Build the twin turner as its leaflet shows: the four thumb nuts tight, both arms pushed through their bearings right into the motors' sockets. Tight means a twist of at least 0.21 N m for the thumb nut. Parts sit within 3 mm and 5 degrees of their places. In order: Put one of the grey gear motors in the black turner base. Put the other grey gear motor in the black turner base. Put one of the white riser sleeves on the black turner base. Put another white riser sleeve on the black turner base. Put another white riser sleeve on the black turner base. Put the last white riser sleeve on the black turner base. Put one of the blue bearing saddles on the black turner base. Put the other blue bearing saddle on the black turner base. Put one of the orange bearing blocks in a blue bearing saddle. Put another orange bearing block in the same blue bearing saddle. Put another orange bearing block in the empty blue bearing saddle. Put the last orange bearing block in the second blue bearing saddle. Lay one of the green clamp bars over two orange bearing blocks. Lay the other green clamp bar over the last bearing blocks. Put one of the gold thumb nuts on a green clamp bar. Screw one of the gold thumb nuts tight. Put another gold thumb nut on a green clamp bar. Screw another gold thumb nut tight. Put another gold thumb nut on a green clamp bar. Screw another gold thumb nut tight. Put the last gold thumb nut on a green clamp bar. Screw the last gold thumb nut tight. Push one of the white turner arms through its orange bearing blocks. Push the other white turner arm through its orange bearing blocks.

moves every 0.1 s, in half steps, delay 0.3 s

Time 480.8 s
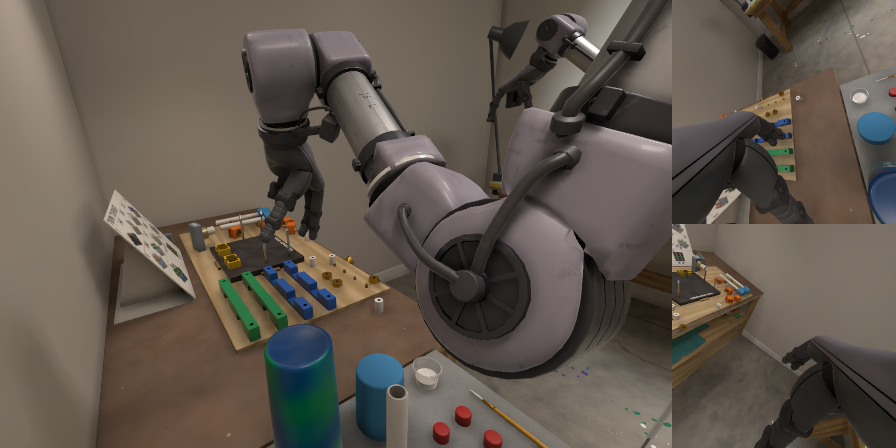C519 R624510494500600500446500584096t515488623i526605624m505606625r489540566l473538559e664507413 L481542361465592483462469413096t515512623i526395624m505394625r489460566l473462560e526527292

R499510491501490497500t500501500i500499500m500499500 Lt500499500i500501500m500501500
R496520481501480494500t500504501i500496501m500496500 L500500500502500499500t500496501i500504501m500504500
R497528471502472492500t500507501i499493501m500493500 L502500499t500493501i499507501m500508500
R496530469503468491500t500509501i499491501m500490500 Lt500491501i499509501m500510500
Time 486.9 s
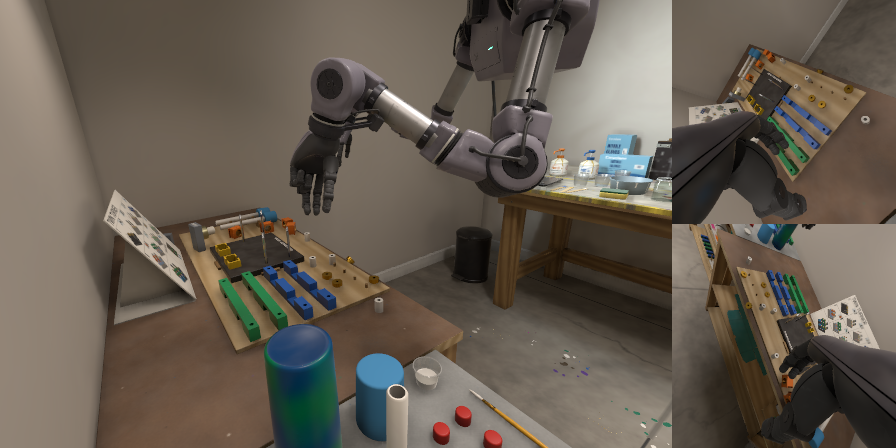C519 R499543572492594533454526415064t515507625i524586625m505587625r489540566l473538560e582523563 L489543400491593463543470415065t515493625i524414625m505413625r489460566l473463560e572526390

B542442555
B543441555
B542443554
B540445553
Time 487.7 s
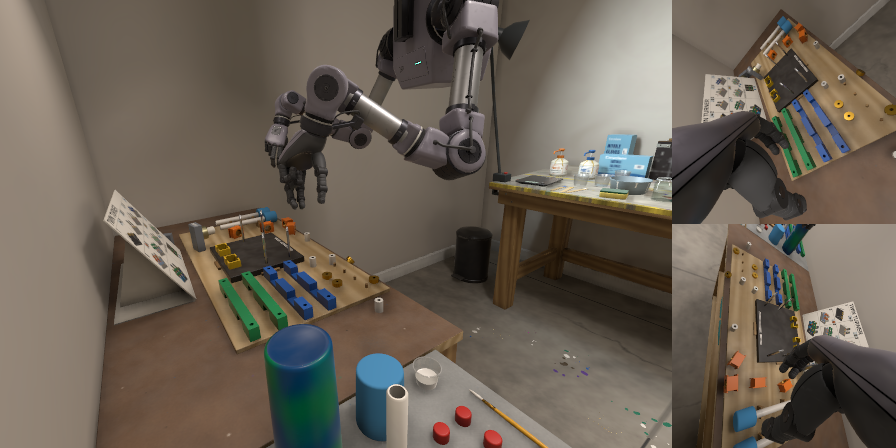C519 R436543579482594529484526405064t515507625i524586625m505587625r489540566l473538560e517523599 L483543414504593462568470433065t515493625i524414625m505413625r489460566l473463560e564526432

B530458540
B528460538
B527462535
B525465533
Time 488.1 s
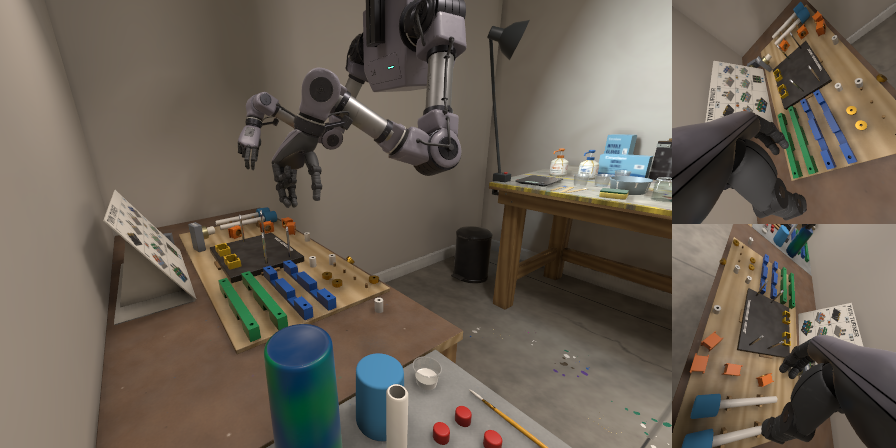C519 R413543577479594526495526404064t515507625i524586625m505587625r489540566l473538560e488523607 L480543419509593463576470442065t515493625i524414625m505413625r489460566l473463560e557526448

B522469530
B519472527
B517474524
B515477521
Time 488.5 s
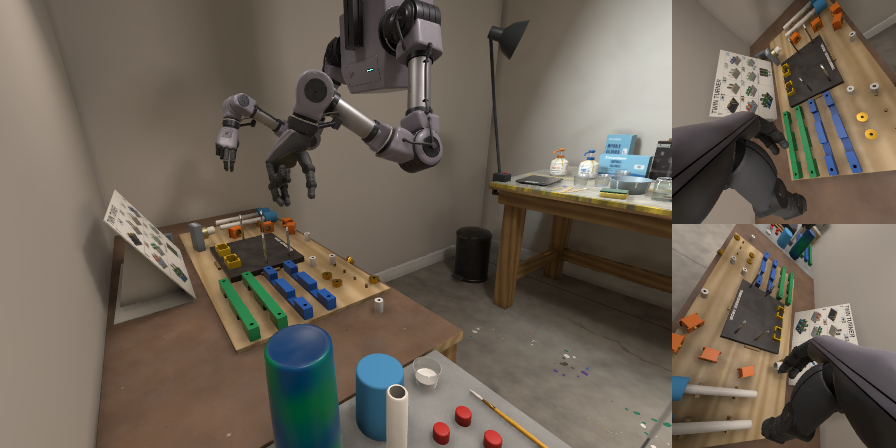C519 R390543572476594523507526404064t515507625i524586625m505587625r489540566l473538560e465523610 L476543423513593464582470452065t515493625i524414625m505413625r489460566l473463560e550526460

B513481517
B511485514
B508488511
B505492508
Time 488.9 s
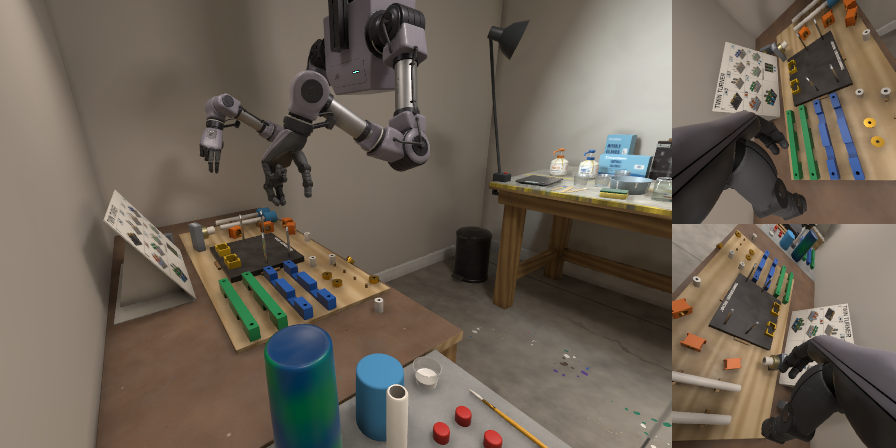C519 R377543567474594522514526404064t515507625i524586625m505587625r489540566l473538560e449523611 L473543425516593465586470458065t515493625i524414625m505413625r489460566l473463560e545526467

B503495504
hold
hold
hold
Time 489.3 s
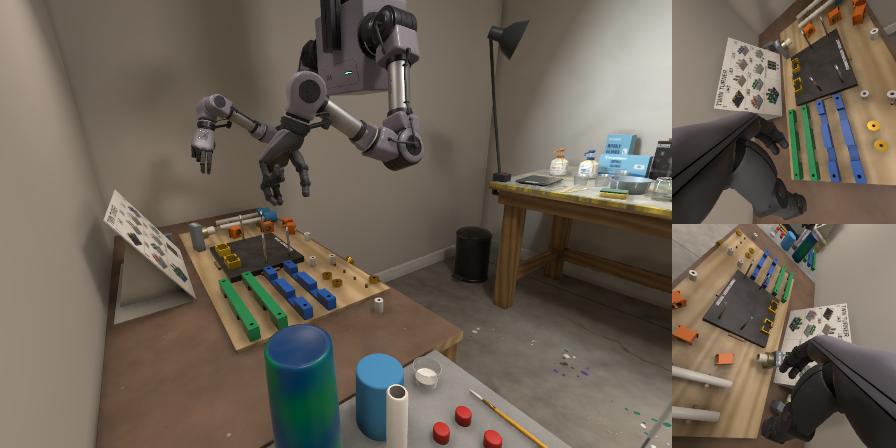C519 R371543565473594521517526405064t515507625i524586625m505587625r489540566l473538560e441523611 L472543426517592466587470461065t515493625i524414625m505413625r489460566l473463560e542526471

hold
hold
R516522506498490494500
R531546513495480489500
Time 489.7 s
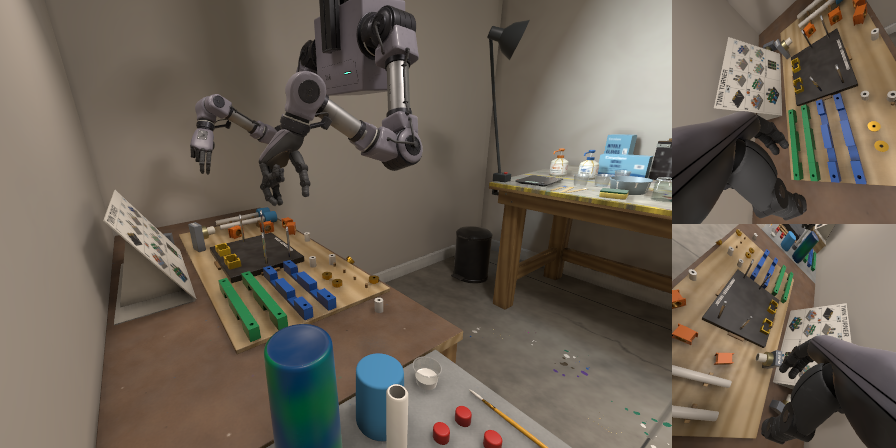C519 R370543565473594520518526405064t515507625i524586625m505587625r489540566l473538560e440523611 L472543426517592466587470461065t515493625i524414625m505413625r489460566l473463560e541526471

R543566517493472483500
R546572517492470481500
R549576518492468481500
R551578521492468481500
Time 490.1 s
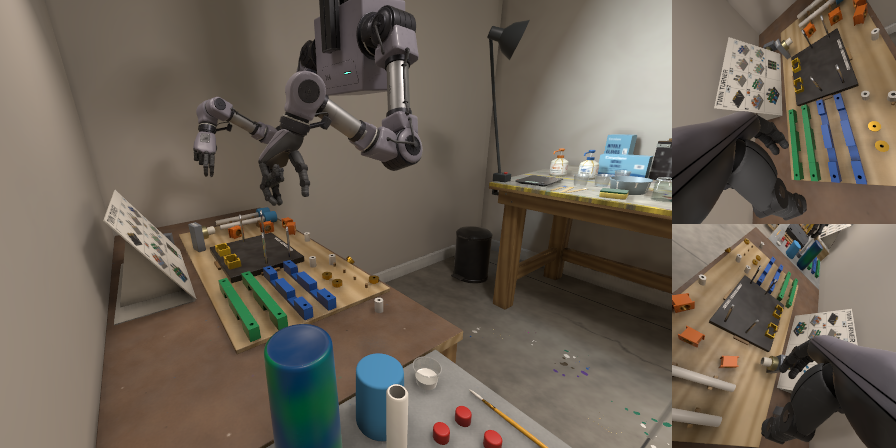C519 R373546565475595518523524406064t515507625i524586625m505587625r489540566l473538560e442523615 L472543426517592466587470461065t515493625i524414625m505413625r489460566l473463560e541526471

R547574519492468481500
R547574519494468480500
R542566515493472483500
R535554512495478486500
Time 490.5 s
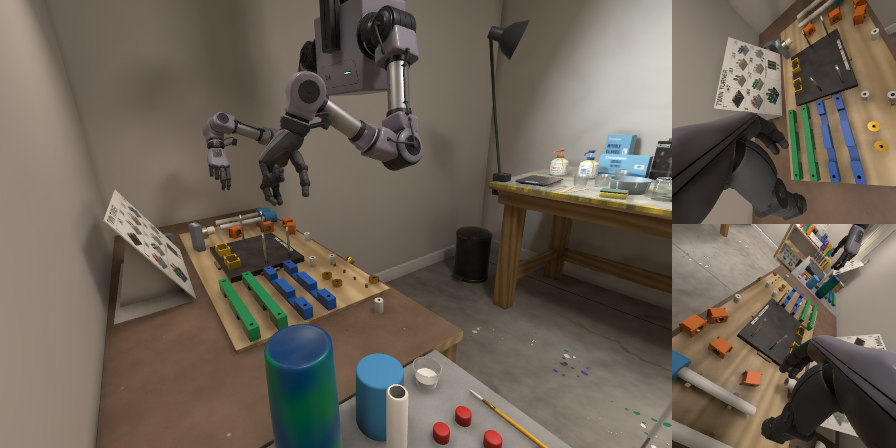C519 R384563569486599507549514414064t515507625i524586625m505587625r489540566l473538560e446524621 L472543426517592466587470461065t515493625i524414625m505413625r489460566l473463560e541526471

R526538509498484489500
R515524504497488492500
R507512503
hold
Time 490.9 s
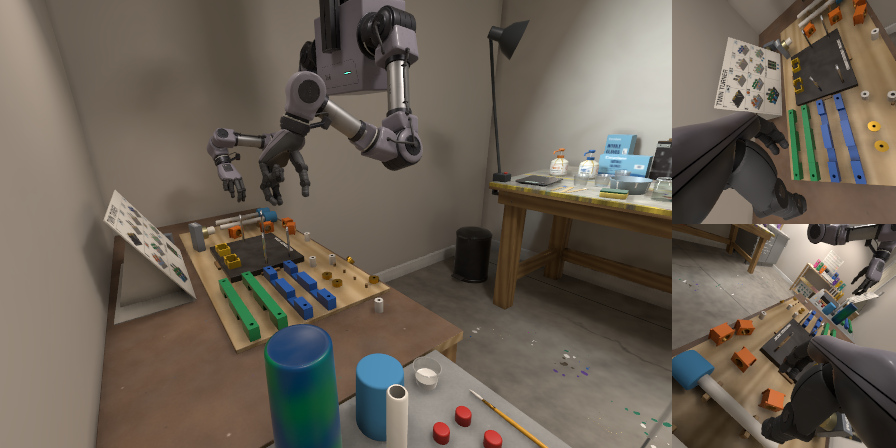C519 R393577572497600501566503425064t515507625i524586625m505587625r489540566l473538560e449525620 L472543426517592466587470461065t515493625i524414625m505413625r489460566l473463560e541526471

hold
hold
hold
B506503500
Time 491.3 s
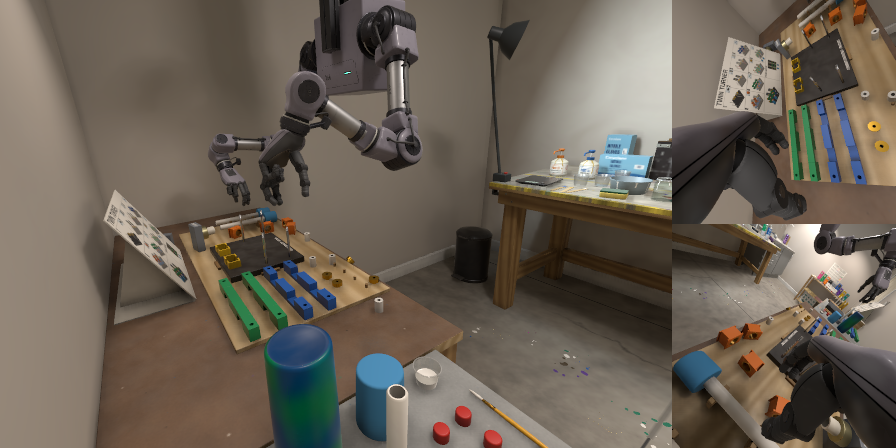C519 R396581573501600499570499429064t515507625i524586625m505587625r489540566l473538560e449525619 L472543426517592466587470461065t515493625i524414625m505413625r489460566l473463560e541526471

B518508499
B531514499
B542519499
B549523499
B556526498
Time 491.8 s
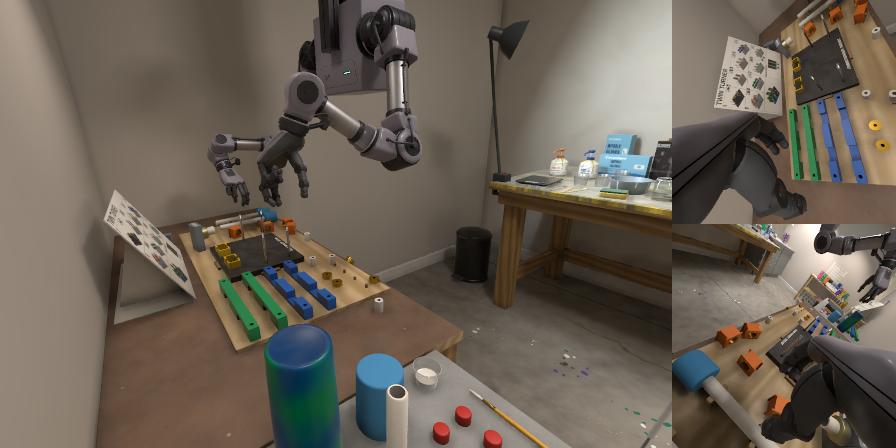C519 R394581571501600500570499429064t515507625i524586625m505587625r489540566l473538560e447525617 L470543424517592466587470461065t515493625i524414625m505413625r489460566l473463560e540526468

B558527498
B557526498
B553524499
B545520499
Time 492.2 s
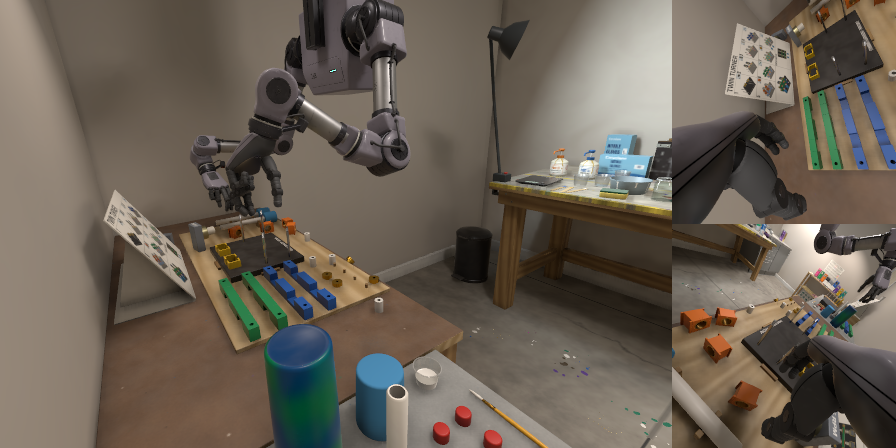C519 R382581553501600500570499428064t515507625i524586625m505587625r489540566l473538560e436525598 L458543405517592466587470461065t515493625i524414625m505413625r489460566l473463560e527526450

B536516499
B524511499
B511505500
hold
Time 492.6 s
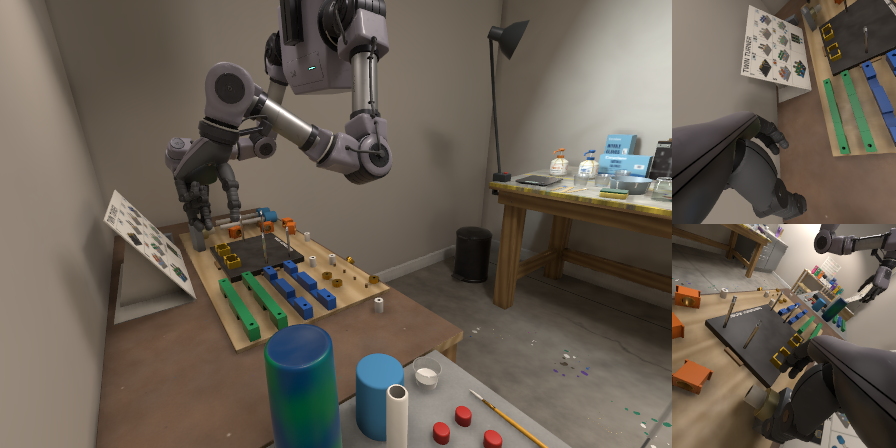C519 R369581532501600500569499428064t515507625i524586625m505587625r489540566l473538560e422525578 L444543384517592466587470460065t515493625i524414625m505413625r489460566l473463560e514526429

hold
hold
hold
hold
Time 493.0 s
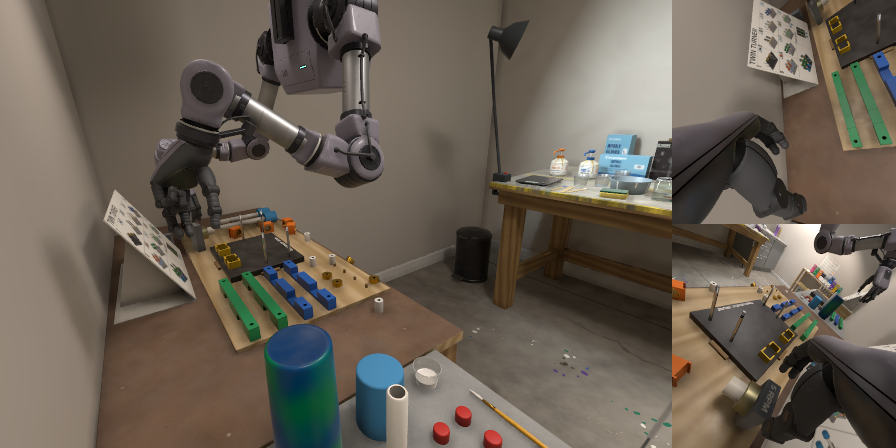C519 R365581526501600500569499428064t515507625i524586625m505587625r489540566l473538560e419525572 L440543378517592466587470460065t515493625i524414625m505413625r489460566l473463560e510526423

R503518501
R506538498t500501500i500498500m500498500
R506544498t500504500i499495500m500495500
R503536498t500508500i499492500m500492500
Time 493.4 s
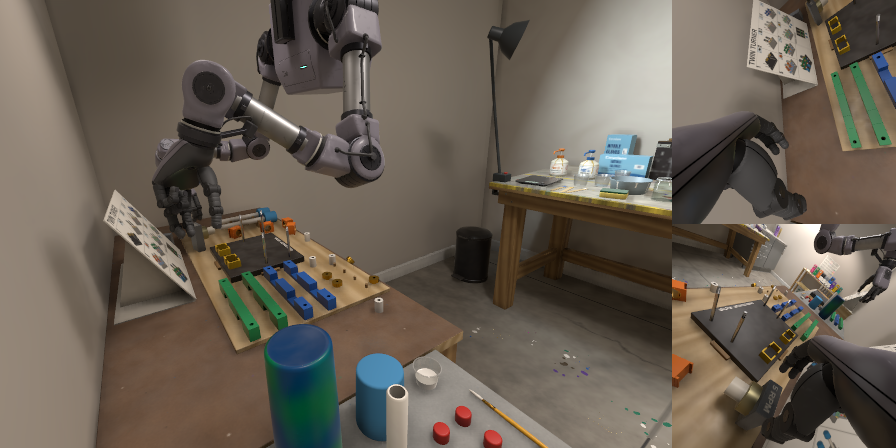C519 R365581527501600500569499428064t515507625i524586625m505587625r489540566l473538560e419525572 L440543379517592466587470460065t515493625i524414625m505413625r489460566l473463560e510526423

R500530500t500510500m500490500
R503522501t500504500i500495500m500495500
R500512500t500499500i500499500m500501500
R500506500501502502500t501511499i500494500m500495499r500500499l500500498
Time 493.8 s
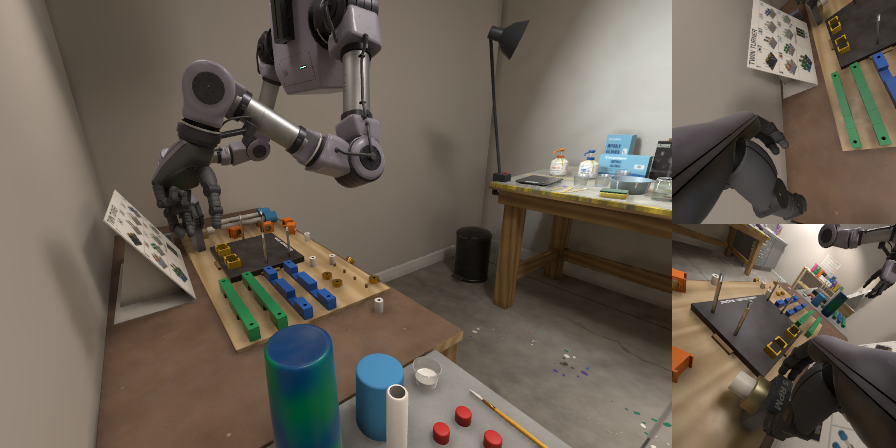C519 R366589526501600500569499428053t515512625i524580625m505581625r489540566l473538560e420527569 L440543379517592466587470460065t515493625i524414625m505413625r489460566l473463560e510526423

R500502500t502525495i499488498m500489497r500500497
Rt503533492i499484497m500484496l500500497
Ri499484497r500500497
Rt503533491i499481496m500482495r500500497l500500498
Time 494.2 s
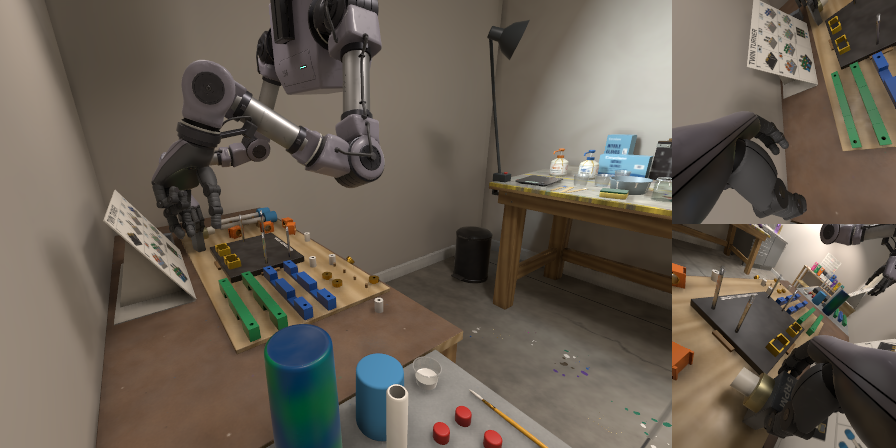C519 R366592526500600500569500428050t515514625i523579626m505579625r489540566l473538559e420527568 L440543379517592466587470460065t515493625i524414625m505413625r489460566l473463560e510526423

R500494500r500500497l500500498
R500470500t502532492i499482497m500483496r500500497l500500498
R503444498500502500500t502530493i499484497m500485496r500501497l500500498
R523434484500508500500t502528494i499485498l500501498
R548438467499512498500t503525495i499487498m500487497r500501498l500501498
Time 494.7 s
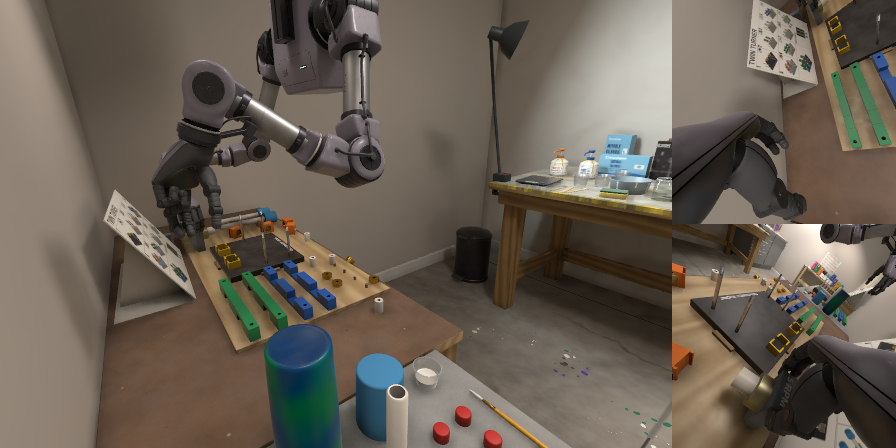C519 R366591527500600500569500427048t515515624i523578625m505578625r489540561l473538556e420527568 L440543379517592466587470460065t515493625i524414625m505413625r489460566l473463560e510526423

R568460451499514498500t503523495m500488497r500501498l500501498
R578478444500514500500t503522496i499488498m500489497l500501498
R581492442500514500500t502521496i499489498r500501499
R578498444499512498500t502523496i499488498m500488497r500501499l500501499
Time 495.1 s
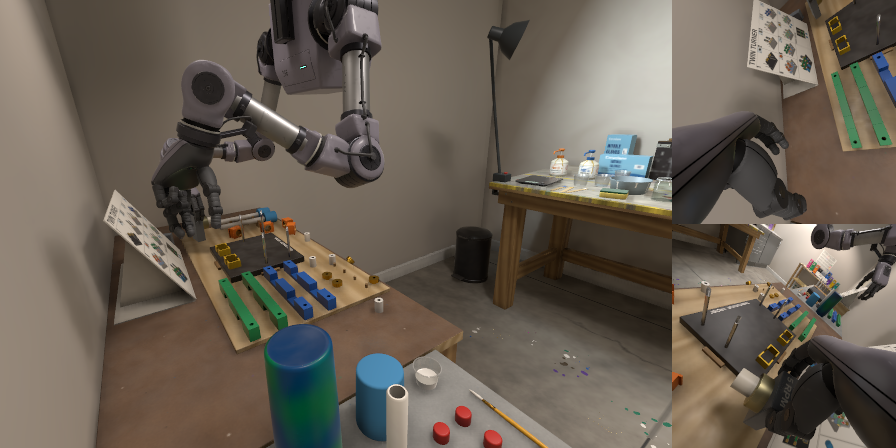C519 R371579523500600500565500424048t514515625i523578625m505578625r488541558l473538553e425527573 L440543379517593466587470460065t515493625i524414625m505413625r489460566l473463560e510526423

R566502452499510498500t502524495i499487498
R556504462500508500500t502526495i499486498m500487497
R538506474t502527495
R522506482500502500500t502528494
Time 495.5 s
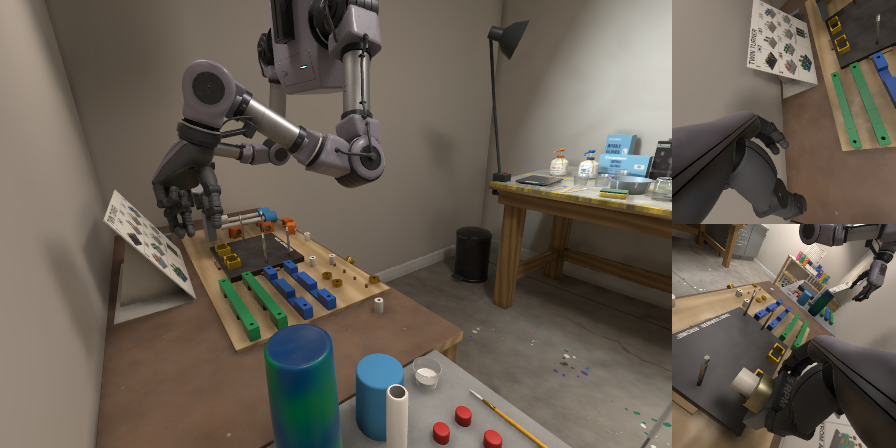C519 R387576512500600500557500418048t515514624i523578625m505578625r488542556l472540551e441532566 L440543379517592466587470460065t515493625i524414625m505413625r489460566l473463560e510526423

R510504493t502527494
hold
R500498500
hold
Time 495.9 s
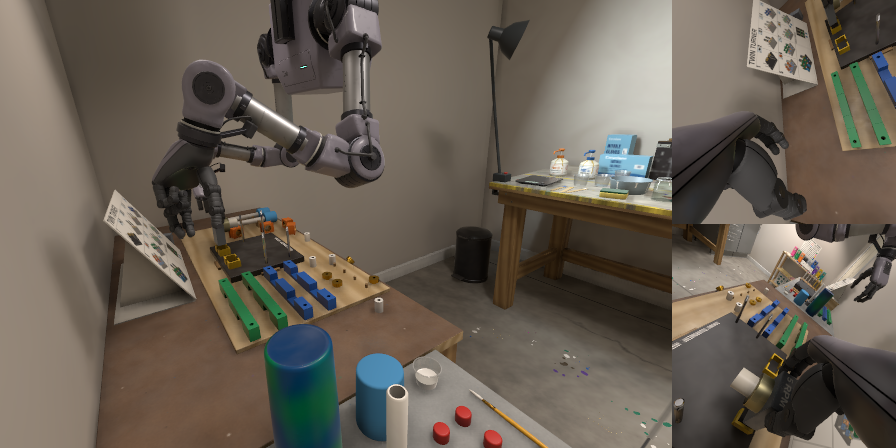C519 R396578505500600500554500416048t515514624i523578626m505578625r488543556l472540551e452534558 L440543379517592466587470460065t515493625i524414625m505413625r489460566l473463560e510526423

hold
Rt502526495
hold
hold
Rt502525495i499487498
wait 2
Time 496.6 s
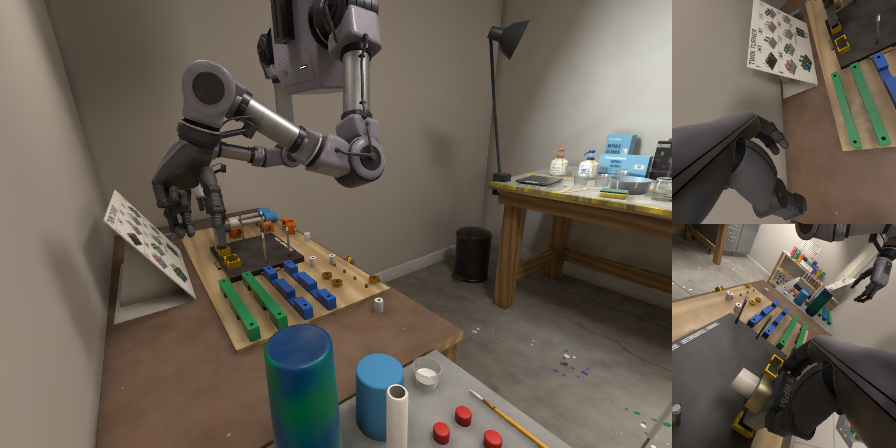C519 R397578505500600500554500416048t515514624i523578626m505578625r488543556l472540551e452534558 L440543379517592466587470460065t515493625i524414625m505413625r489460566l473463560e510526423

R489504502500500486500
R479506505500498471500
R470506506498498465500t503524496m500488497
R476506504496498466500
R485508503498500480500
R494508502
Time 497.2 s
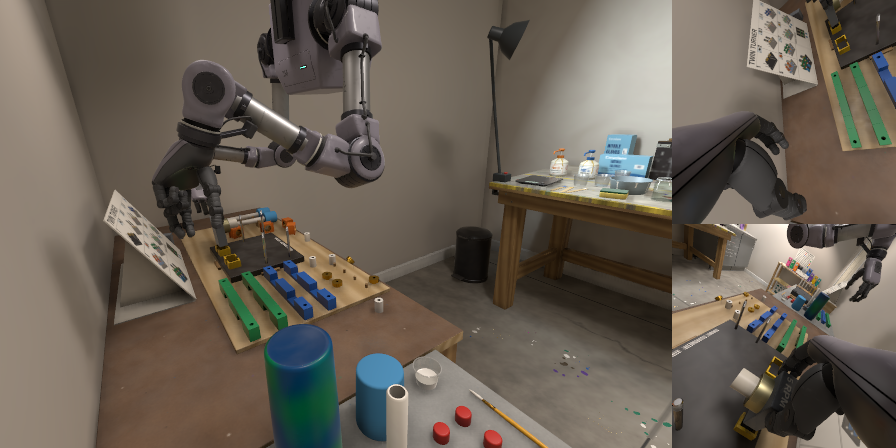C519 R394579506513599499554493416048t515514624i523578626m505578625r488543556l472540551e446534559 L440543379517592466587470460065t515493625i524414625m505413625r489460566l473463560e510526423

R496506498t502526495
R492500496498500501500
R496498498495500506500
R506500505492500513500
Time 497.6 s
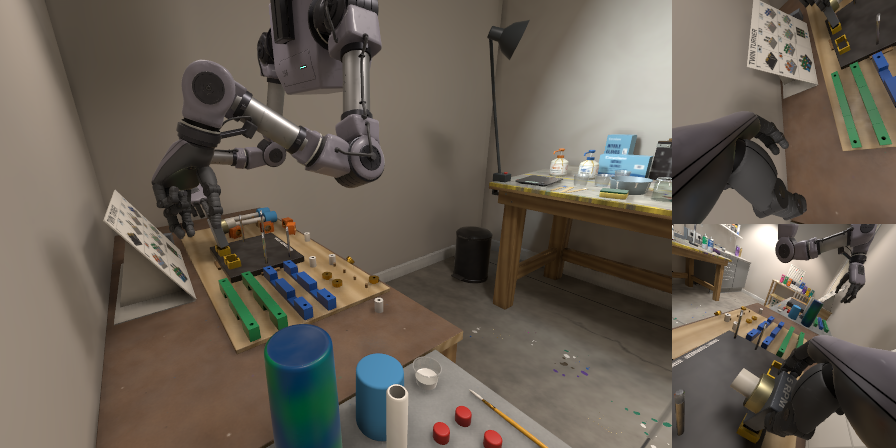C519 R392580506525597498553485417048t515514625i523577626m505577625r488543556l472540551e436532561 L440543379517592466587470460065t515493625i524414625m505413625r489460566l473463560e510526423

R517502515488500518500
R520500518486502522500
R515500514492504517500
R506500505501504509500
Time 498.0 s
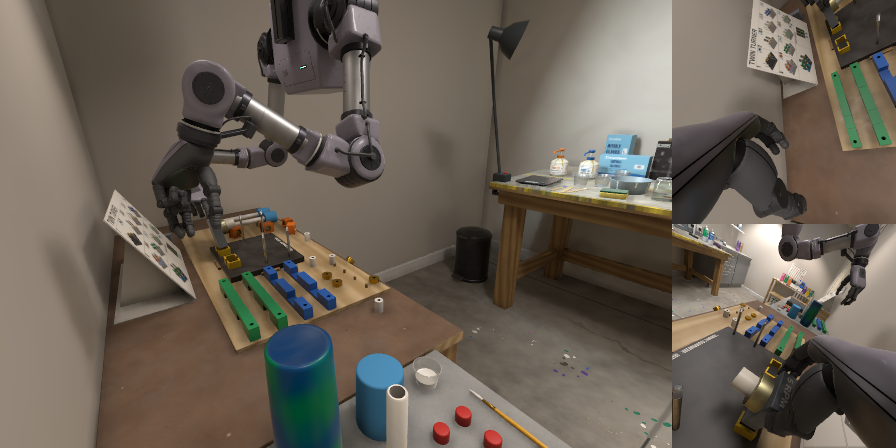C519 R392581506519598494554485417048t515514625i523577626m505578625r488543556l472540551e437532562 L440543379517592466587470460065t515493625i524414625m505413625r489460566l473463560e510526423

R502502496508506504500
R505502494511504505500
R507502495509496506500
R503500498506490505500
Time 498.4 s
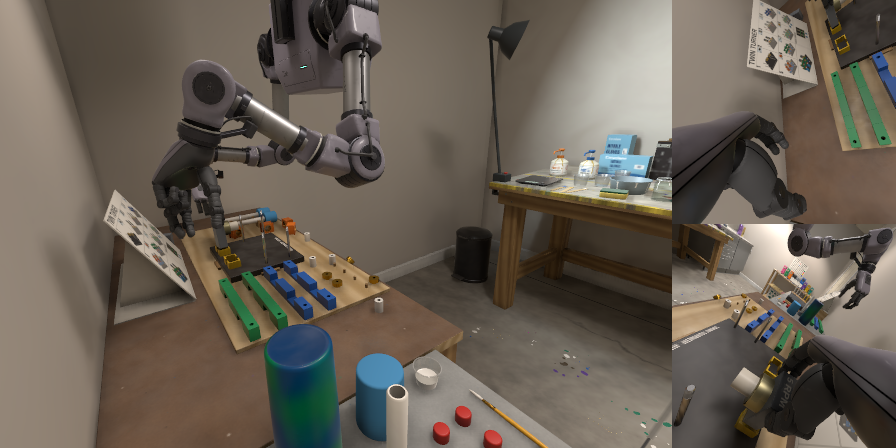C519 R394581508509599490554486417048t515514625i523577626m505578625r488543556l472540551e444532569 L440543379517592466587470460065t515493625i524414625m505413625r489460566l473463560e510526423

R502500499504490502500
R502500499504494502500
R501500497504506502500
R499500496504516502500
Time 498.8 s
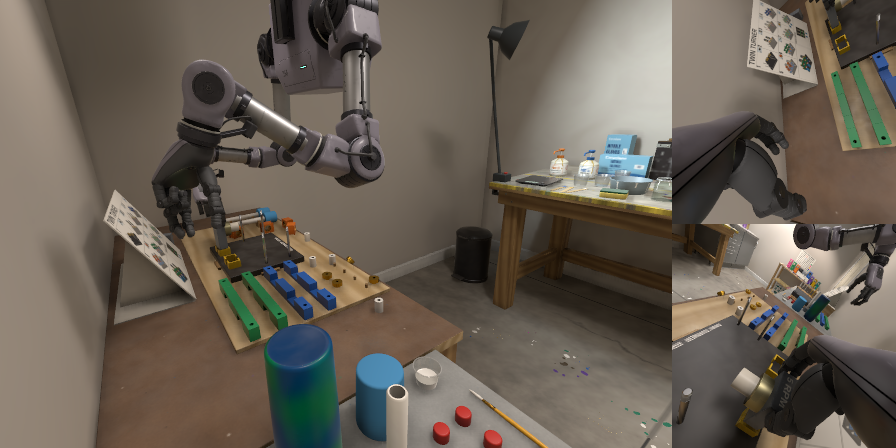C519 R395581507506600495556493418048t515514625i523578626m505578625r488543556l472540551e447533564 L440543379517592466587470460065t515493625i524414625m505413625r489460566l473463560e510526423

R501500497504514502500
hold
R500498500501494502500
R501498502501484502500
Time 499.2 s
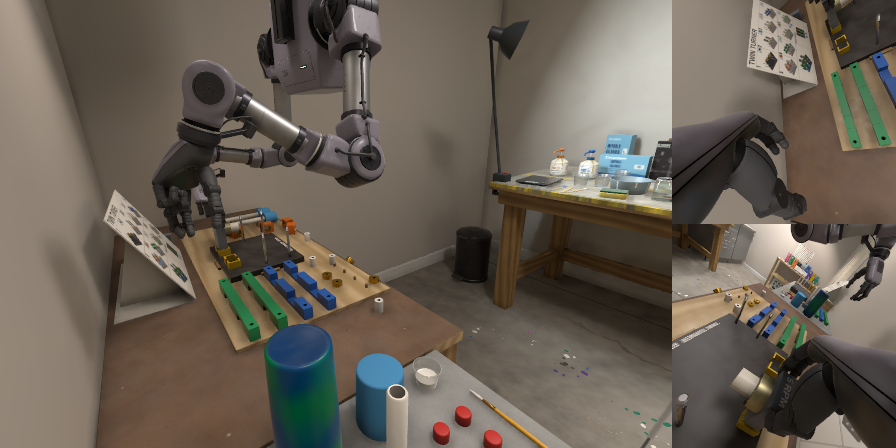C519 R395582506505600497551495414048t515514625i523577626m505578625r488543556l472540551e449534562 L440543379517592466587470460065t515493625i524414625m505413625r489460566l473463560e510526423

R503500501503486501500
R502502499503494501500
R502504496504502502500
R501508494505506504500
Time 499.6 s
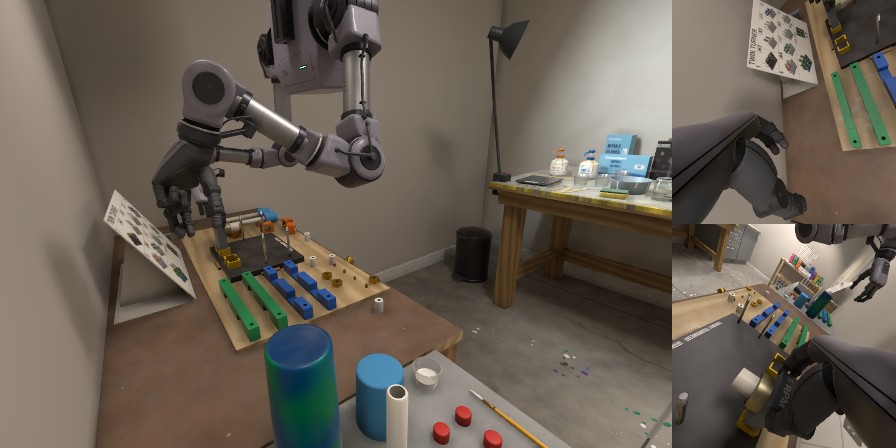C519 R396582506504600498555496417048t515514625i523578626m505578625r488543556l472540551e449534561 L440543379517592466587470460065t515493625i524414625m505413625r489460566l473463560e510526423

R502506496504506502500
hold
hold
hold
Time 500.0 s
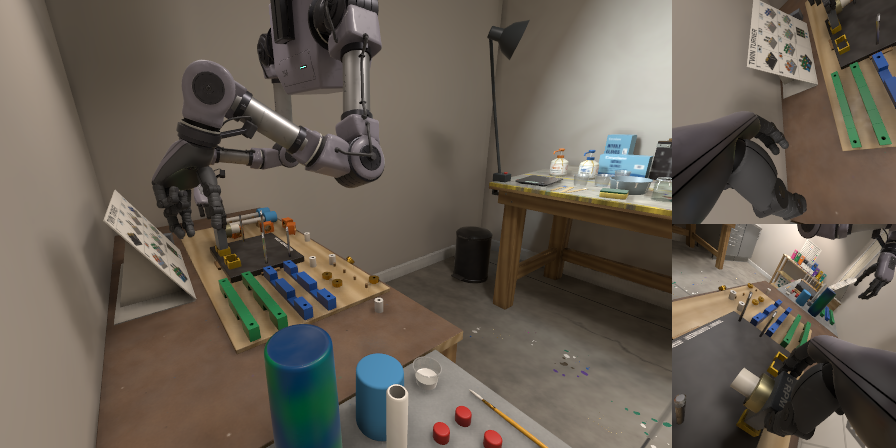C519 R396583505503600501555499416048t515514625i523577626m505578625r488543556l472540551e450534558 L440543379517592466587470460065t515493625i524414625m505413625r489460566l473463560e510526423

hold
R500508500
R499516498
R499518498
R500514500t501520497i499490499m500491498
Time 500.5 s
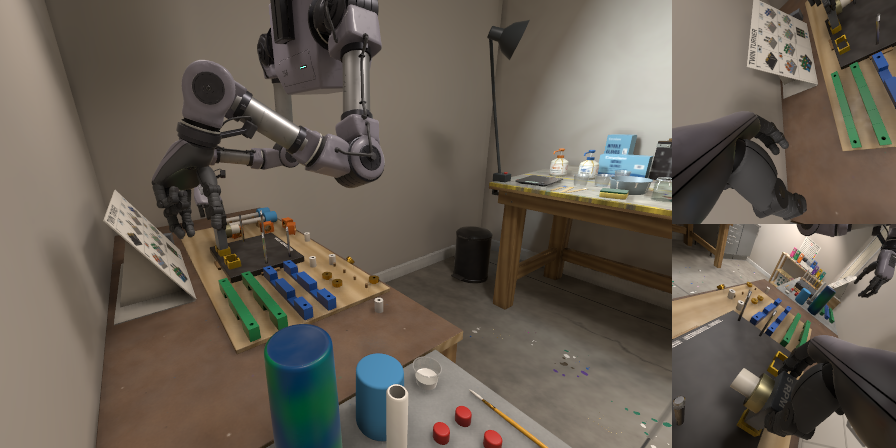C519 R396583505503600501554499416048t515514625i523578626m505578625r488543556l472540551e451534558 L440543379517592466587470460065t515493625i524414625m505413625r489460566l473463560e510526423

Rt500507500i500497500m500497500
R500500500t500499500i500501500m500501500
hold
Rt500499500i500501500
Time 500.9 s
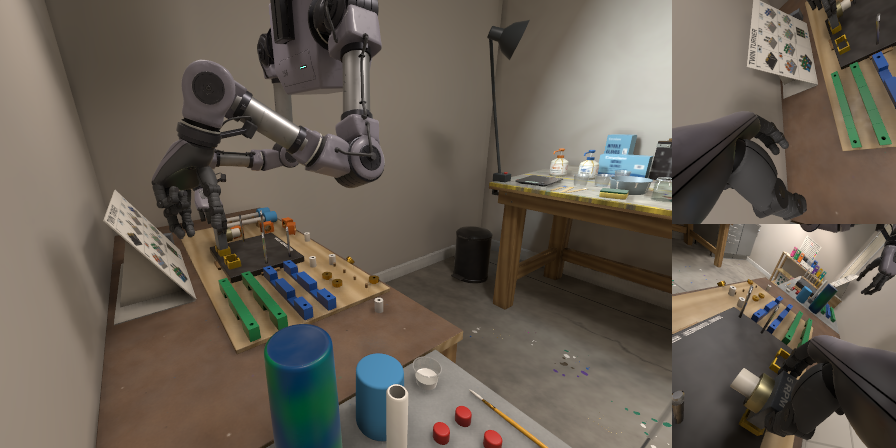C519 R396587505503600501554499416048t515514625i523578626m505578625r488543556l472540551e451534557 L440543379517592466587470460065t515493625i524414625m505413625r489460566l473463560e510526423

Rm500501500
Rt500497500i500503500m500503500
Rt500495500i501506500m500507500r500499503l500499502
Rt500496500i500505500m500505500r500498506l500498505
Rt500499500m500502500r500497507l501498505
R498484501r500499506l500499505
R495456503r500500504l500500504
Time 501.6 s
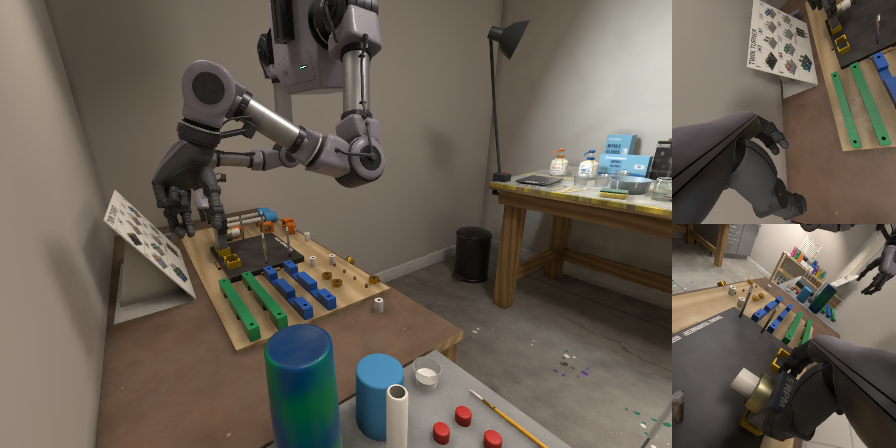C519 R396587505503600501554499416058t515509625i524582626m505583625r488542556l472540551e451534557 L440543379517592466587470460065t515493625i524414625m505413625r489460566l473463560e510526423

R476448514498502504500t500502500i500498500m500497500r500500503l500500503
R447462532495508511500t500505500i500495500m500493500
R422482549493512515500t500508500i499492500m500490500
R412496556492512517500t500510500i499494500m500495500
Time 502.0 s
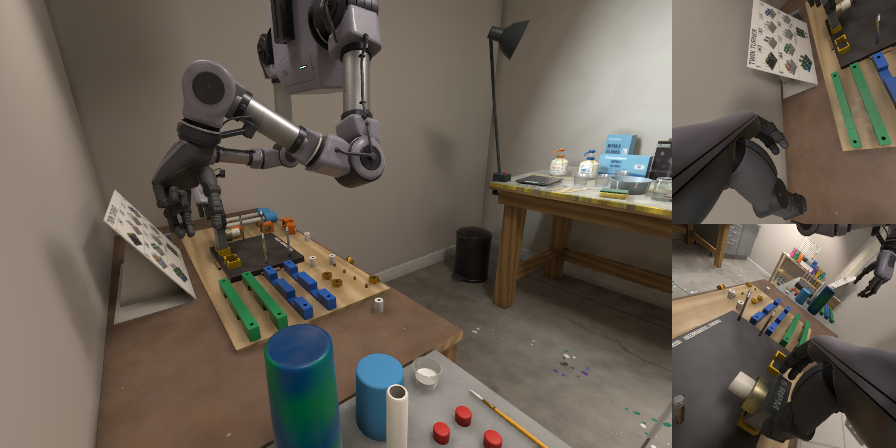C519 R395581506502600501554499416061t515508625i524585626m505585625r489540565l473538559e451534558 L440543379517592466587470460065t515493625i524414625m505413625r489460566l473463560e510526423

R412504556492512517500t500503500i500495500m500496500
R412506556492512517500t500503500i500496500m500498500
R409506558494512519500t500502499i500497499
R409506555492512520500t501510498i500494499m500495499r500501498l500500498
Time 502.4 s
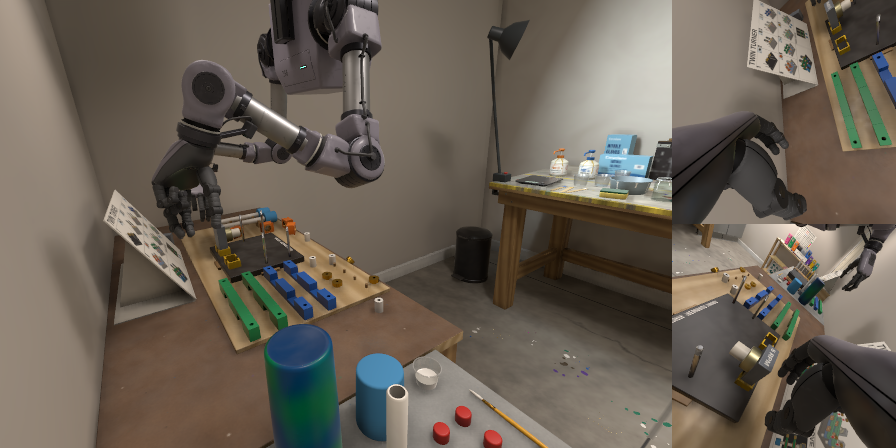C519 R381577514493600497548501412046t515516625i523578626m505576625r489540566l473538560e440531573 L440543379517593466587470460065t515493625i524414625m505413625r489460566l473463560e510526423

R409506555491512518500t500501500i500499500m500499500r500501500l500499500
R410506557492512517500i500501500r500500501l500500501
R409510555492514520500l500500501
R415518553493514522500t500499500m500501500
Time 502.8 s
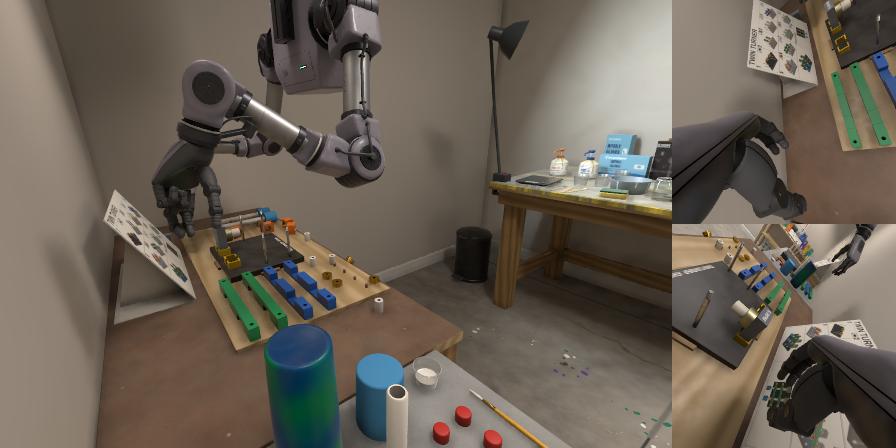C519 R360579527478597493539502408034t515523624i523572625m505572625r489540565l473538559e430524588 L440543379517593466587470460065t515493625i524414625m505413625r489460566l473463560e510526423

R420534550493514522500
R428552544492514520500
R448566533492512520500
R470572520494510516500
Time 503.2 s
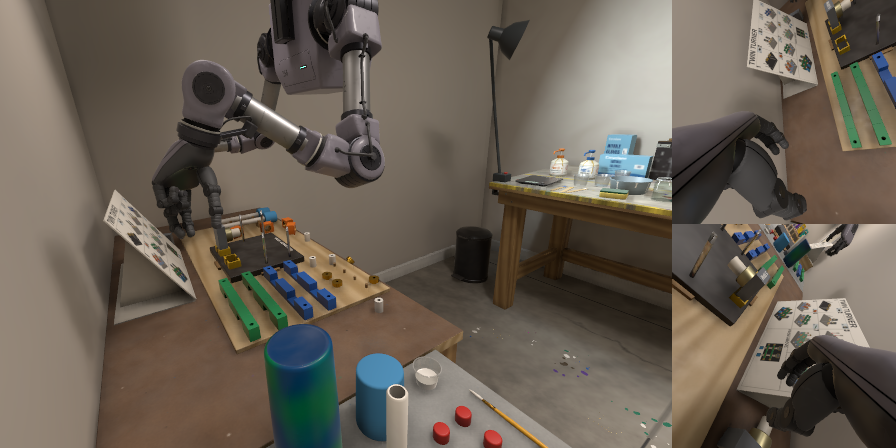C519 R341581539465593490530502405039t515520624i523574625m505573625r489540566l473537560e421518594 L440543379517592466587470460065t515493625i524414625m505413625r489460566l473463560e510526423

R490562507497506509500
R498546501499504506500
R502526499
hold
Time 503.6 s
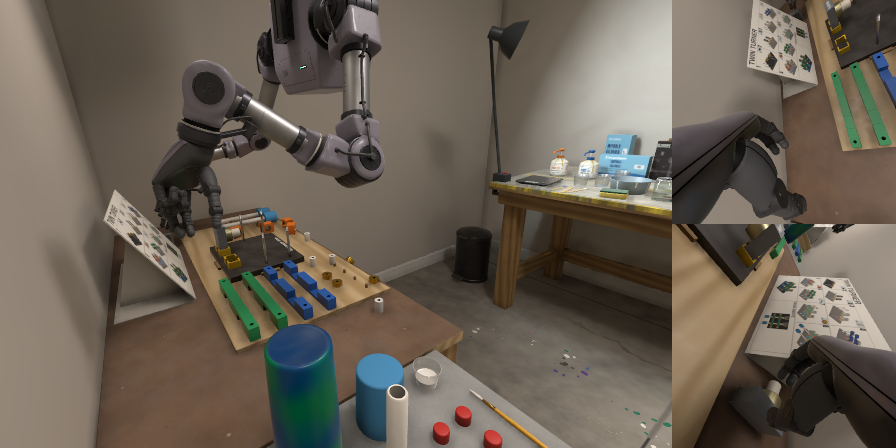C519 R330594545453588489522499402039t515520624i523574625m505574625r489540566l473537560e417518590 L440543379517592466587470460065t515493625i524414625m505413625r489460566l473463560e510526423

hold
hold
hold
hold
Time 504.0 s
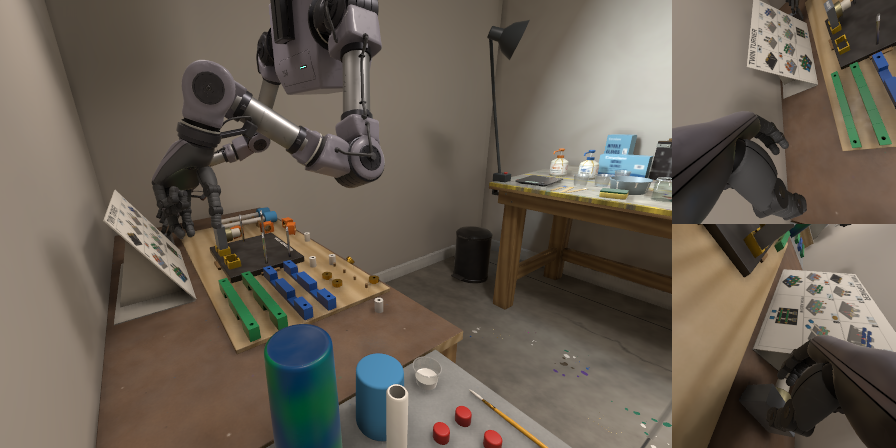C519 R330599545451587489521500402039t515520624i523574625m505574625r489540566l473537560e417520586 L440543379517592466587470460065t515493625i524414625m505413625r489460566l473463560e510526423

R492520498
R484538499499498503500t500502500i500499500m500498500
R483542497t500505500i500496500m500495500
R487536499t500509500i499492500m500492500
R492530498t500510500i499490500m500490500
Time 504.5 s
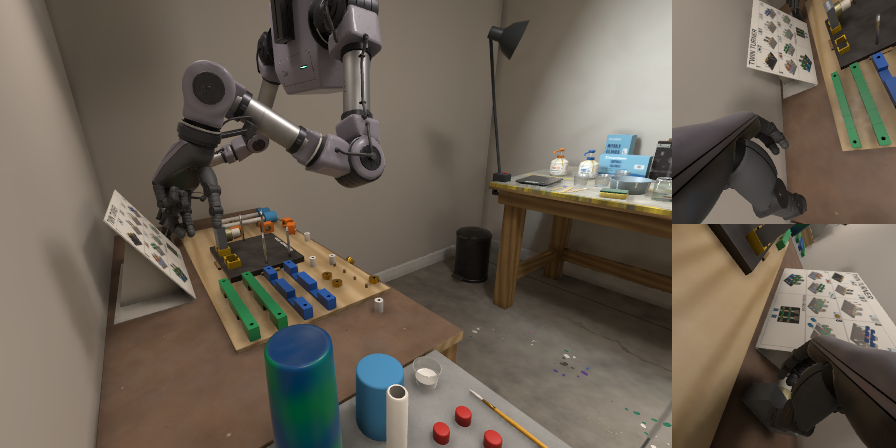C519 R329602545451587489521500402039t515520624i523574625m505574625r489540566l473537560e416520585 L440543379517592466587470460065t515493625i524414625m505413625r489460566l473463560e510526423

R493522497t500504500i500496500m500495500
Rt500501500i500501500m500499500
Rt502514496i500496498m500495497r500500498l500500499
Rt503526491i499489497m500489495r500500497l500500497
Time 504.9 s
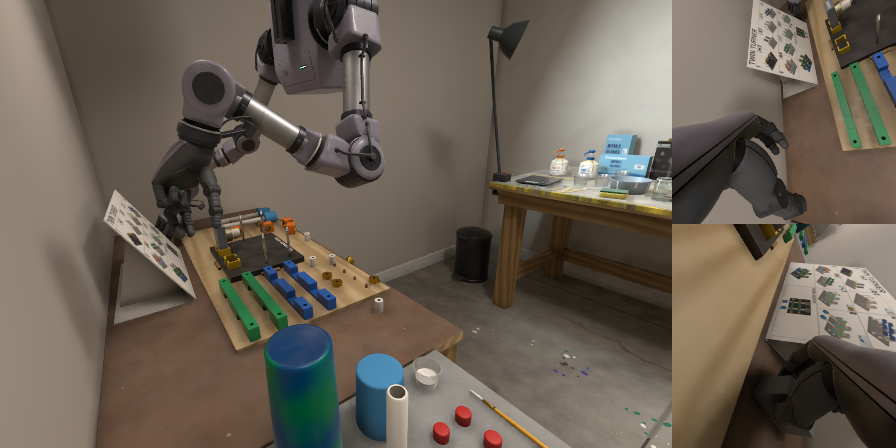C519 R327609544450586488522499402025t515526625i522566625m505566626r489540566l473537560e409520576 L440543379517592466587470460065t515493625i524414625m505413625r489460566l473463560e510526423

R502502499t504532487i499484495m500485493r500500497
Rt503523492i499488497m500488496r500500497l500500497
Rt503521493i499489497m500489496r500500497l500500498
Rr500500497l500500498
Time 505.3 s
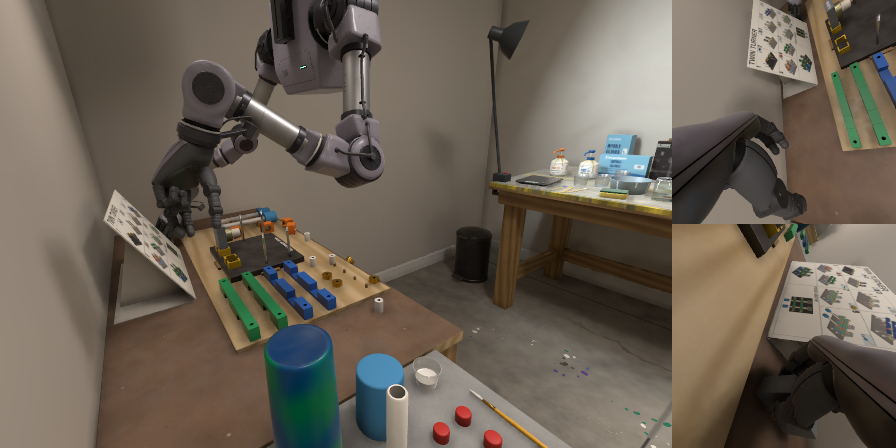C519 R327610544450586489522500402022t515529624i522567625m505566625r489540564l473537558e408519575 L440543379517592466587470460065t515493625i524414625m505413625r489460566l473463560e510526423

Rt503524491i499488496m500488495r500500497l500500498
R503488501500502500500t503527490i499486496m500486494r500501497l500501498
R507464503500506500500t503526490i499487496m500487494r500501497l500501498
R518456505502514499500t503521493i499489497m500489496l500501498
